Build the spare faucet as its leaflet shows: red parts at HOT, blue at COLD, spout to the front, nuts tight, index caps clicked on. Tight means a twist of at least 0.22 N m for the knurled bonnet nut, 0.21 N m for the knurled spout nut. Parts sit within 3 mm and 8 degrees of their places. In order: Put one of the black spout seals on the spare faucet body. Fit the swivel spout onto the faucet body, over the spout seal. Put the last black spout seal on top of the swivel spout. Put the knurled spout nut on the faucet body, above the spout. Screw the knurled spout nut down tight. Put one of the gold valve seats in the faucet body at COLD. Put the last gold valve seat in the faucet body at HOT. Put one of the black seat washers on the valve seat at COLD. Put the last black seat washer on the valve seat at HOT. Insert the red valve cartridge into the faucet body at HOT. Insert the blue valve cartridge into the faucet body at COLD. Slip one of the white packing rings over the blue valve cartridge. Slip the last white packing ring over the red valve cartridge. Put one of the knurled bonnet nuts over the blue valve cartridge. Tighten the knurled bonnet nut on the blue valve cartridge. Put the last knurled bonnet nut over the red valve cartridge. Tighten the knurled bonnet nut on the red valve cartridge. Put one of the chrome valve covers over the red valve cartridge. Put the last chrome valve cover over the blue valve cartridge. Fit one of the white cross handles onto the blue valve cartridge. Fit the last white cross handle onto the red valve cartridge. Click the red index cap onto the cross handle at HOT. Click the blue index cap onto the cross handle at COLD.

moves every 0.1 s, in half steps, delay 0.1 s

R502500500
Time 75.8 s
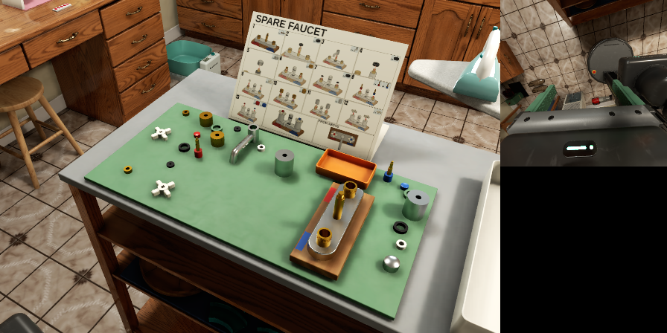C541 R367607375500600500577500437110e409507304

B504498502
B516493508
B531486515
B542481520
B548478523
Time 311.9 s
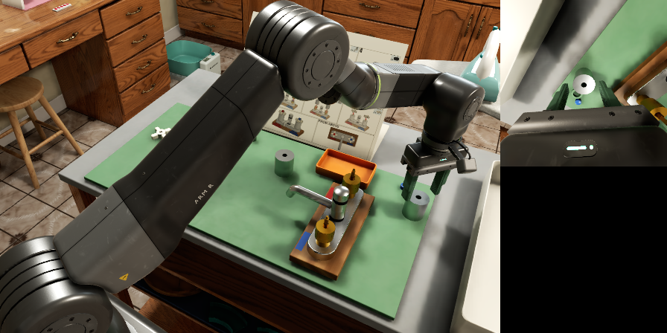C541 R588660410500600500403500474058e512560375

R496540499
R496540499
R498524500
R498512500
R498506500
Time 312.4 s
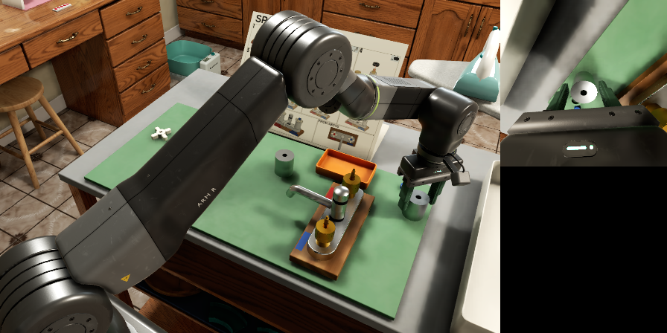C541 R588668410500600500403500474058e514564377

hold
hold
R496498499500500500460
R496498499500500500460
R498498500500500500460
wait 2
R498498500500500500460
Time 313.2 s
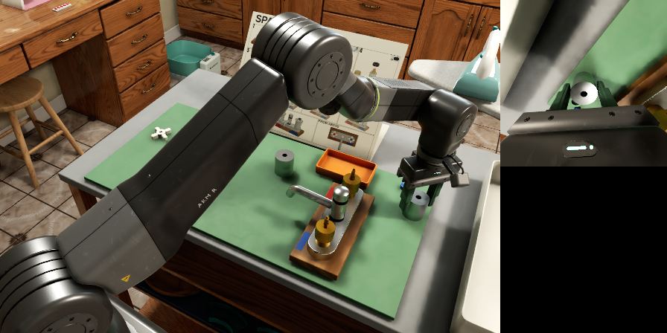C541 R588669410500600500403500474045e514565377

R498498500500500500490
R498498500500500500490
R496498497500500500490
hold
R498498500
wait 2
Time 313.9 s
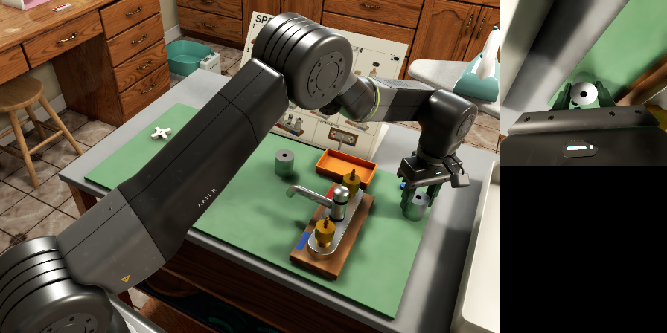C541 R588669410500600500403499474045e514565377

hold
R492474499500490500500
R484448500500478500500
R469426504500468498500
R453418505500464500500
R438416507500464500500
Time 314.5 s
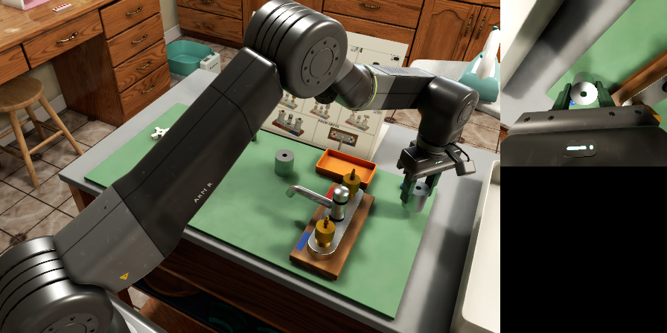C541 R585660410500600500408500461045e510558375

R430422508500464500500
R424430509500464500500
R418436508500464502500
R414446510500462502500
R416460510500464500500
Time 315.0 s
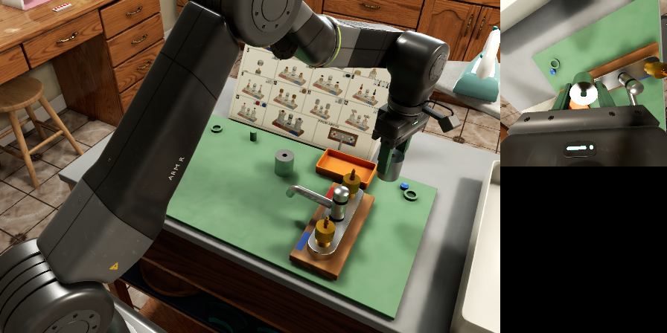C541 R566640413500600500427500432045e494539371

R434486507500474500500
R457510504500486500500
R480516501500494502500
R492508501
R498502500500500500500
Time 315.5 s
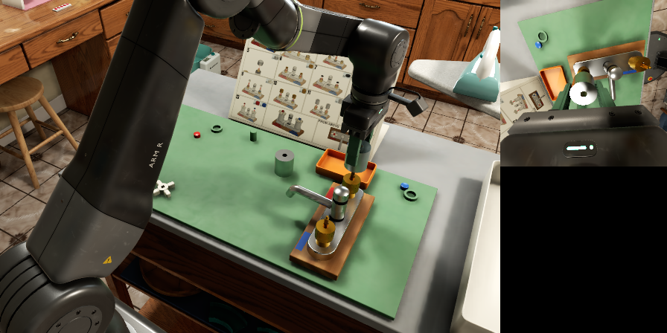C541 R552637415500600500442500418045e485532370

hold
R498500498
hold
hold
R498498500
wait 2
R498510500
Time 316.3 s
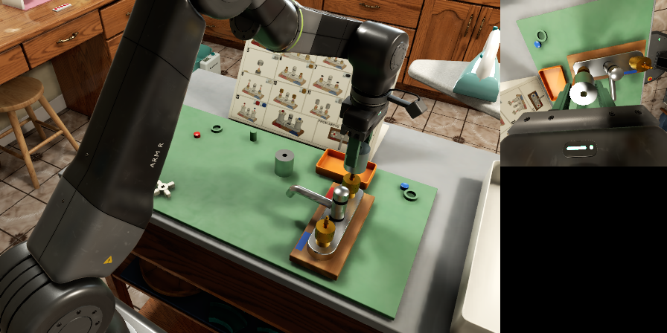C541 R552638415500600500442500418045e485532370

R498522500
R498532498
R498538498
R498542498
R498542500
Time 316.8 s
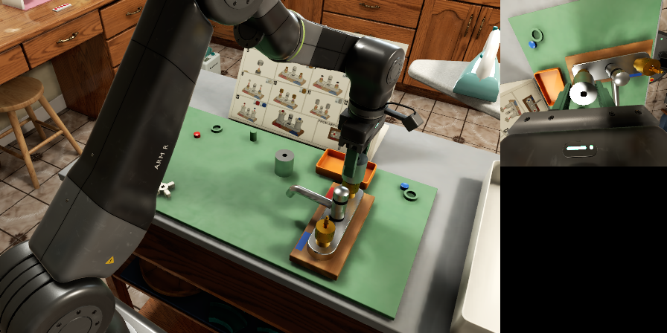C541 R552646415500600500442500418045e487535372

R498538500
R498532500
R498524498
R498518498
R498512500
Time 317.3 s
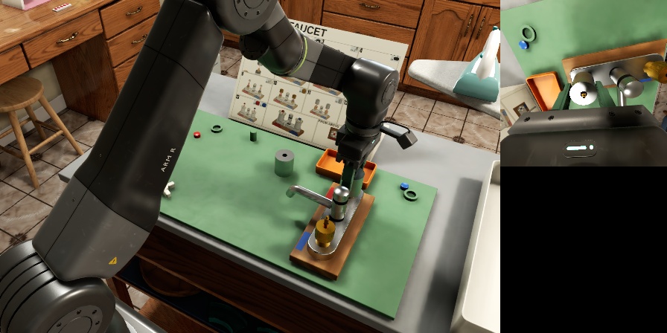C541 R552655415500600500442500418045e490539375

R498508500
R498506500
R498504498
R498502498
R498500500
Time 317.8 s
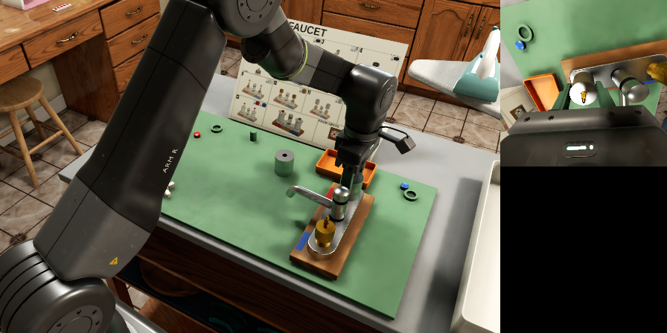C541 R552658415500600500442500418045e491540376

hold
hold
hold
R498498498500500500511
hold
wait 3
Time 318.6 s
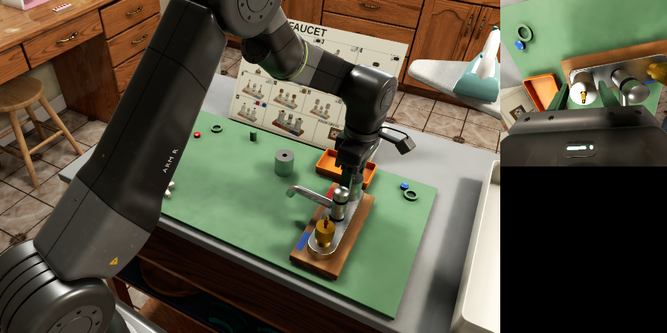C541 R552658415500600500442500418056e491540376

hold
R498470500
R496442501
R482430516
R461440533500500500503
R440472554500498500500
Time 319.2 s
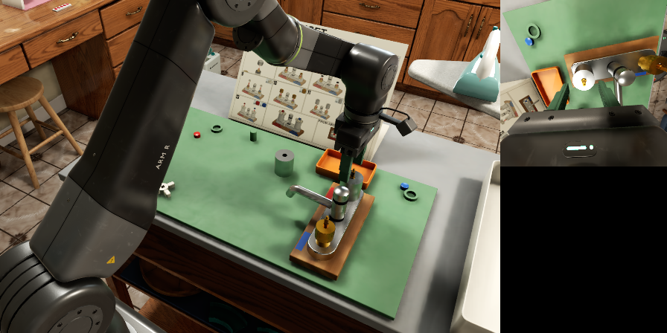C541 R549647417500600500442500418056e487536374

R424506566500494500500
R417526573500492500500
R417532571500492500500
R421536569500490500500
R428540564500490500500
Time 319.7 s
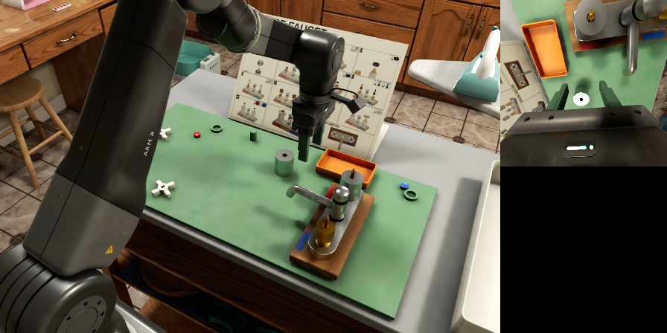C541 R527652437500600499448500415059e475537385

R445540549502494500500
R463538531502496500500
R482524514
R493512503
hold
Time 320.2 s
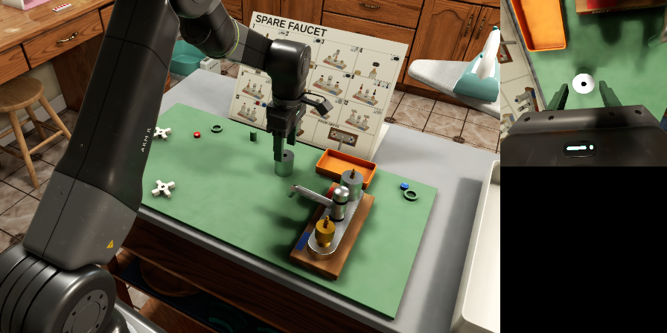C541 R519660446500600500451500413059e472541391

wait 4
R502498498
hold
hold
hold
R498520498
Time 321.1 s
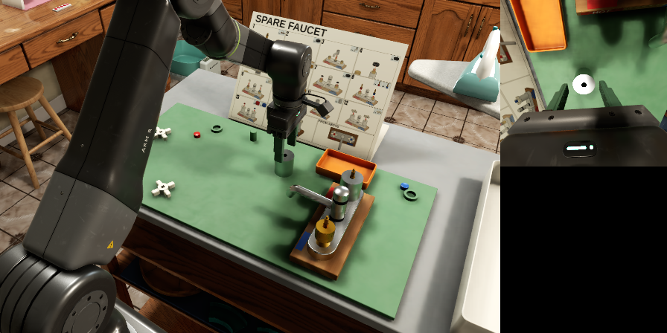C541 R519660445500600500451500413059e472542391

R498540498
R500540498
R500526498
R498512498
R498508498
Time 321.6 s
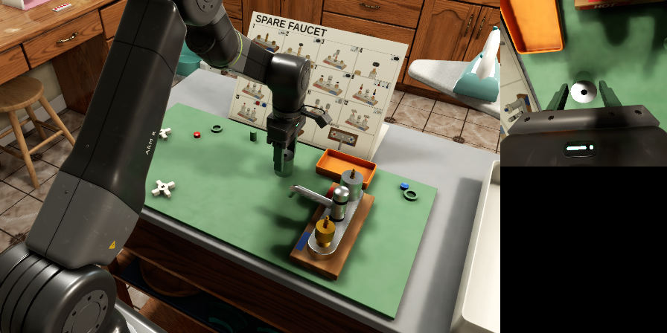C541 R519667445500600500451500413059e474545394

hold
hold
R500498498500500500460
R500498498500500500460
R498498500500500500460
R498498500
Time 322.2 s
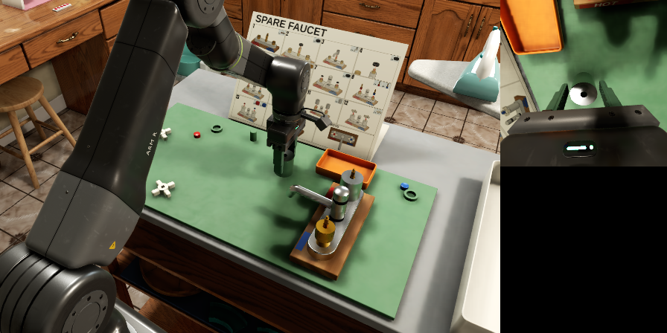C541 R519669445500600500451500413059e474546395

R498498498500500500460
R500498498500500500490
R500498498500500500490
R500498498500500500490
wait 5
R499474494
R502448484
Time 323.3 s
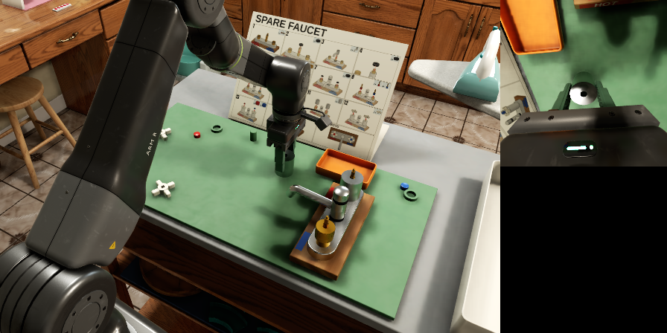C541 R519669445500600500451500413045e474546395

R507428463
R512424443
R516428428
R520438418
R521448412
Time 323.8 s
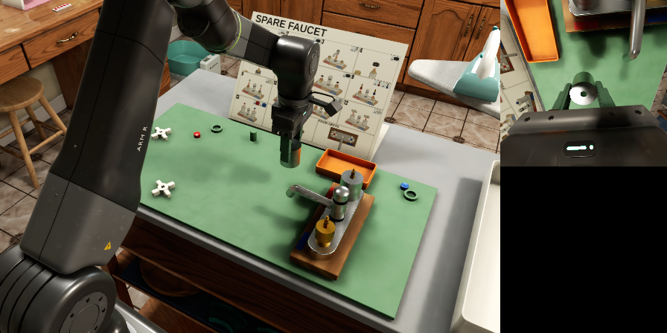C541 R521652434500600500451500413045e472534382

R519454408
R520460406
R522464404
R522470402
R522474402
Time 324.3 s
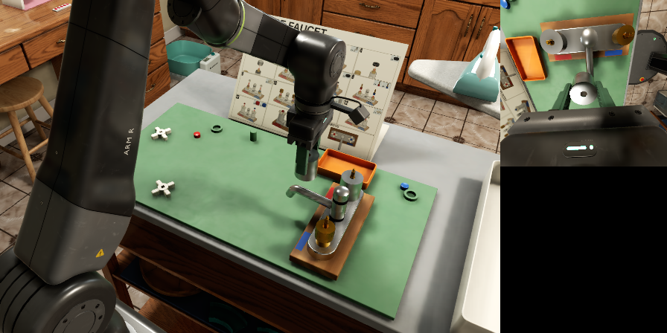C541 R527640409500600500451500413045e471522365

R522480402
R522488406
R517500426
R509508449
R504508474
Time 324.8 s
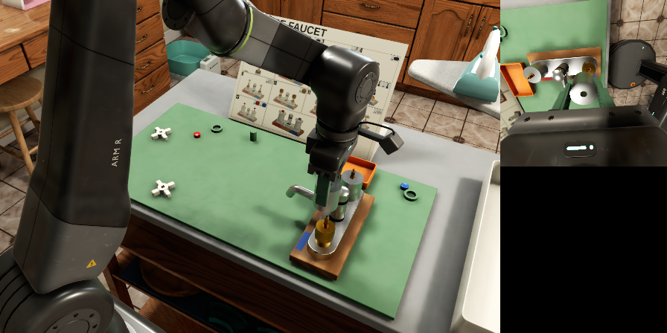C541 R533636385500600500451500413045e471517352

R501506492
R498504500
hold
hold
hold
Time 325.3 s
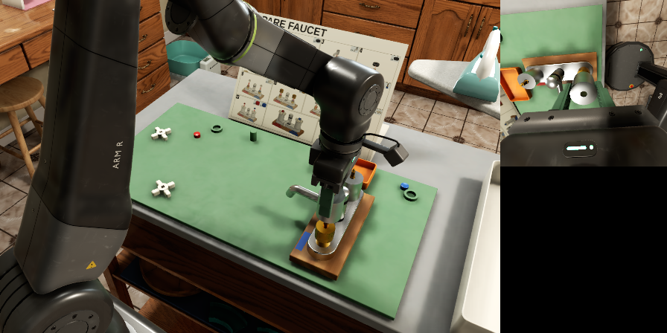C541 R534638382500600500451500413045e472518351

hold
hold
hold
R498500500
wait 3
R496510499
R496522499
R498532500
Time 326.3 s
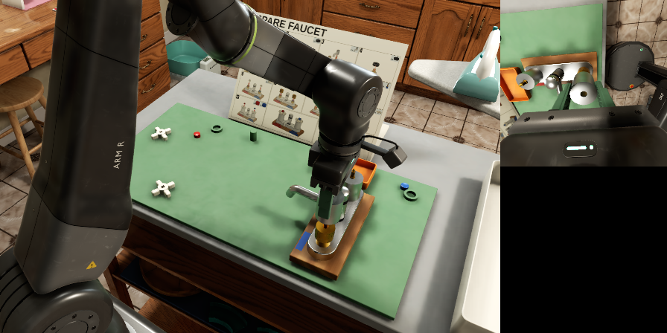C541 R533640382500600500451500413045e472518352

R498538498
R498542498
R498542500
R498538500
R498532500
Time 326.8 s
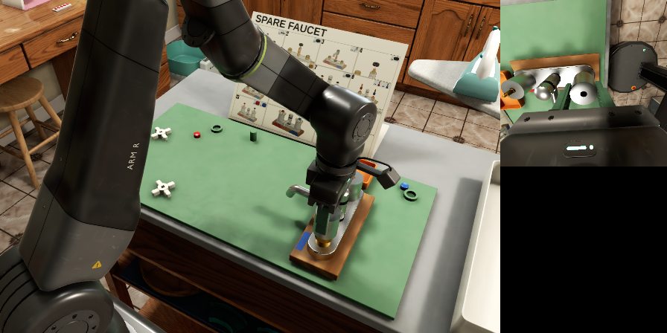C541 R533651382500600500451500413045e478522356

R498524498
R498518498
R498512498
R498508500
R498506500
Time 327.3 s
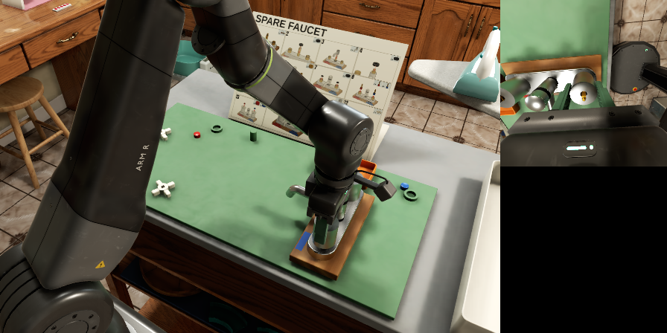C541 R533657382500600500451500413045e481525359

R498504500
R498504498
hold
hold
hold
